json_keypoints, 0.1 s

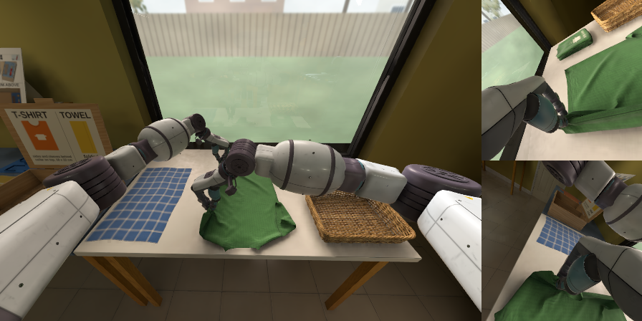R 619 116 110, 0 2 -100, 28 96 2, 0, tips 20 46 154, 25 65 155, 6 60 154. L 971 108 72, 6 3 -100, -37 93 0, 0, tips 22 -50 154, 29 -68 155, 5 -61 155. Base. Head 0 35. Camera 233 0 581, 82 0 -57, 0 -100 0
{"right": {"points": [619.8, 114.2, 230.5, 616.7, 106.6, 110.3, 622.3, 125.9, 110.7], "thumb": [19.8, 46.4, 154.1], "index": [25.5, 64.6, 155.1], "middle": [6.1, 60.3, 153.9]}, "left": {"points": [964.4, 104.4, 191.4, 967.5, 117.0, 71.7, 974.8, 98.4, 71.6], "thumb": [21.8, -49.6, 153.8], "index": [29.4, -67.8, 154.9], "middle": [4.8, -61.0, 154.9]}, "base": [0.0, 0.0, 0.000], "head": [0.000, 0.609]}

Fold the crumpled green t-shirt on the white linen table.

{"right": {"points": [620.6, 91.1, 228.5, 617.2, 82.8, 108.4, 622.2, 102.2, 108.6], "thumb": [24.8, 76.9, 142.5], "index": [28.9, 43.1, 146.7], "middle": [6.8, 52.8, 149.9]}, "left": {"points": [964.2, 90.7, 189.8, 967.4, 103.3, 70.1, 974.7, 84.7, 70.0], "thumb": [24.8, -77.4, 142.2], "index": [28.9, -49.5, 147.8], "middle": [6.4, -51.7, 149.7]}, "base": [0.0, -0.2, 0.000]}
